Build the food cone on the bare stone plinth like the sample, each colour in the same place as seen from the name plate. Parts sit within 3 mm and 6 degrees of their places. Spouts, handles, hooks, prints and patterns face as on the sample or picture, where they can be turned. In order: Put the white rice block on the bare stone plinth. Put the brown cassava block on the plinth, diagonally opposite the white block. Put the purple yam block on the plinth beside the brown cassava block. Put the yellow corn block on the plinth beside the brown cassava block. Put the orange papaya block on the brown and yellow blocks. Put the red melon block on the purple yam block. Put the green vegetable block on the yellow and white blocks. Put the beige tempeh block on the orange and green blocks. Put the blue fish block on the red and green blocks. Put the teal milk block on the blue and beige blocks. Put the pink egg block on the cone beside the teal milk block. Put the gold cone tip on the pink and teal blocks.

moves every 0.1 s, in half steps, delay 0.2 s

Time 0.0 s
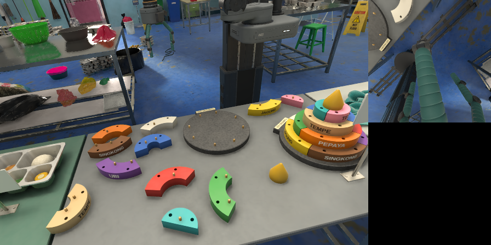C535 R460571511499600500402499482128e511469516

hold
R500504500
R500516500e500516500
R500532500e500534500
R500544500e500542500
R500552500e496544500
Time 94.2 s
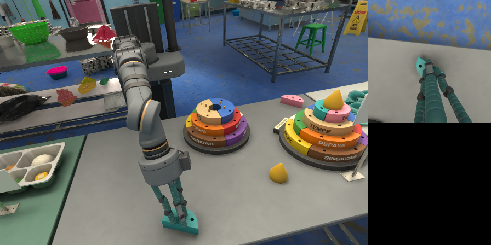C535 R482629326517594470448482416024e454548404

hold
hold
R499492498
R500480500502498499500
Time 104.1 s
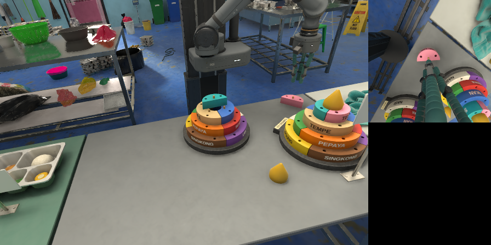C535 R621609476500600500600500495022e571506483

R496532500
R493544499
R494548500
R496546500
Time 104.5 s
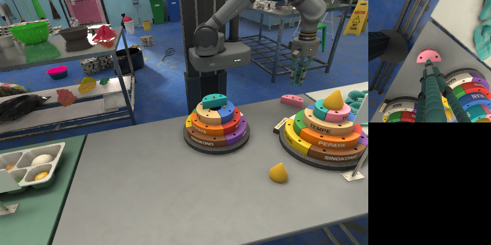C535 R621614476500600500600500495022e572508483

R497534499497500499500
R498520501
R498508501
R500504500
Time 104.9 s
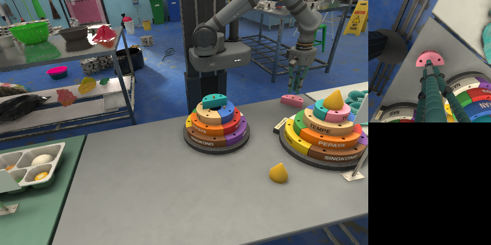C535 R620623476500600500600500495022e575512483

hold
hold
hold
R503516497
R506532493503498501500
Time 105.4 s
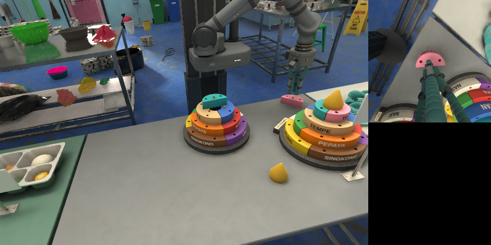C535 R620624476501600499600499495022e575513483

R507530495
R504520498500498500478
R500512500
R498506501
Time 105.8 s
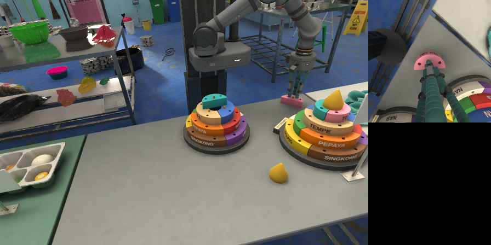C535 R621629476500600501600500496022e578516482

hold
R500502500
hold
hold
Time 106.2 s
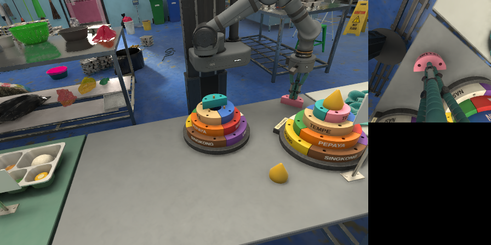C535 R621631476500600500600500497008e578517482

R499494498500502500500
R495482498500506500500
R482464492500514500500
R468450485500522500500
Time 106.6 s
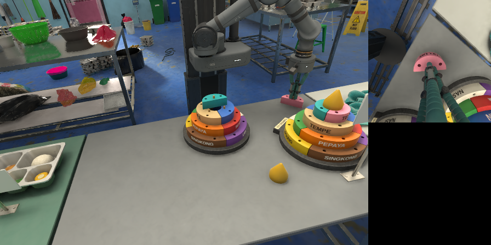C535 R621630475500600500600500496007e578517482

R451440475501534502500
R438436470501544502500
R430436466501550502500
R425436466501552502500
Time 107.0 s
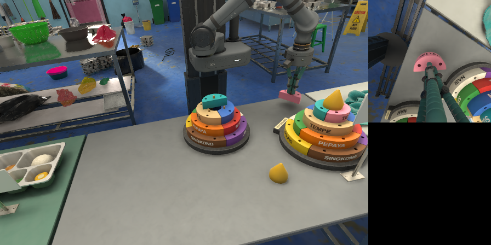C535 R614620472501600500598499479007e569509481

R425436464501552502500e419460497
R426438463501552502500e422468500
R425438464501552502500
R425438466501552502500
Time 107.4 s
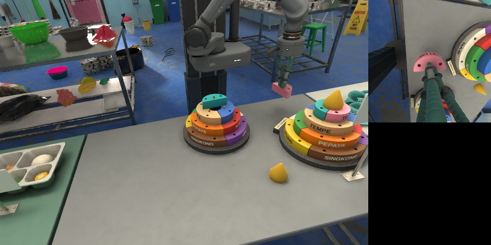C535 R598606464501600500582499443007e552499480

R426440463501552502500
R426442463501550502500
R424450462501550502500
R419462460499552503500
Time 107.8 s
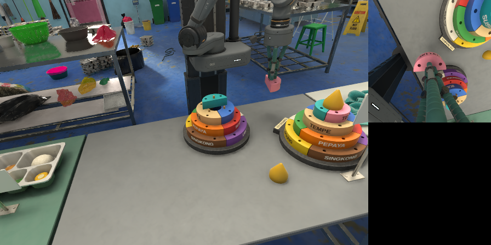C535 R582592457501600500554500416007e535492481

R414476455499552503500
R410486455501552502500
R408494456500552500500
R408496456500552500500
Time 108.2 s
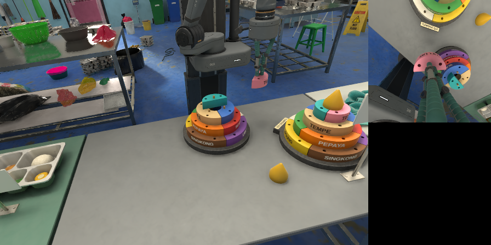C535 R564584448501600500517500401007e521488482

R407496454500552500500
R409496453499550503500
R413500456499550503500
R419504460498546501500
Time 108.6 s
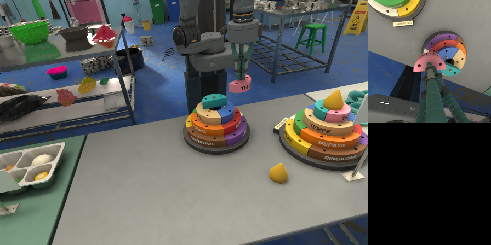C535 R543582438502600500477501403007e511487483

R432510466498538501500
R451516475501528502500e482516488
R472520485501516502500e490514491
R490516496498506501500
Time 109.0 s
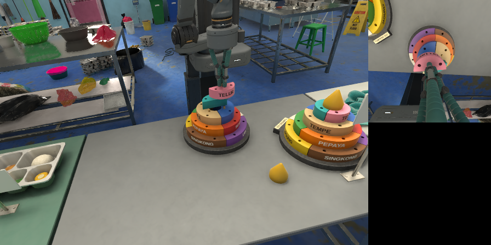C535 R525583429502600500445500416007e505488480

R499510498498502501500
hold
hold
hold
